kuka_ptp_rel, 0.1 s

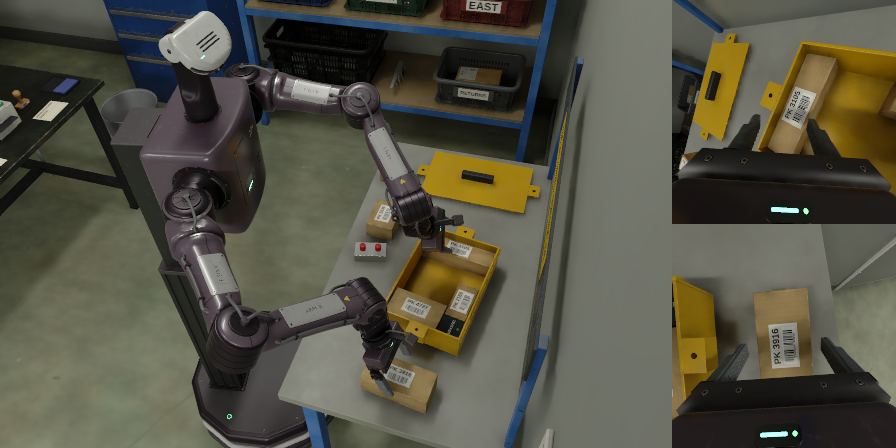R joints 84 61 -109 105 -56 -26 -33, 498 -304 73, 32 -10 -94, -30 -96 0, 103. L joints 88 -3 -117 61 -82 -26 -26, 605 90 110, 43 47 -77, 3 -86 -50, 66. Torso joints 801. Base. Camera 540 -978 1305, -15 67 -73, 99 14 -7

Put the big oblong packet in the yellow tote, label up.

R: PTP_REL {A1 -0.03, A2 0.06, A3 -0.03, A4 -0.04, A5 0.12, A6 0.01, A7 -0.12}
L: PTP_REL {A1 1.07, A2 0.80, A3 -0.14, A4 2.04, A5 -0.32, A6 0.90, A7 2.15}
SET_torso({t1 -1.8})
